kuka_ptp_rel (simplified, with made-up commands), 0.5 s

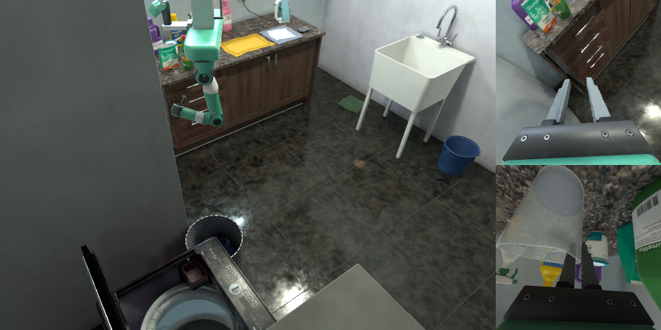R joints 85 48 62 -147 78 129, 186 -781 136, 58 -42 -70, 53 84 -6, 9. L joints 5 -16 130 -118 100 -93, 202 5 78, 11 -86 -50, -92 9 -37, 32. Torso joints 295. Base. Camera -236 1907 1406, 0 -72 -70, -100 0 0

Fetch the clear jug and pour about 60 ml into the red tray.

R: PTP_REL {A1 3.33, A2 -13.43, A3 25.70, A4 -6.58, A5 6.37, A6 13.75}
R: GRIP(0.4)
L: PTP_REL {A1 -0.08, A2 0.02, A3 -0.03, A4 -0.02, A5 -0.08, A6 0.02}
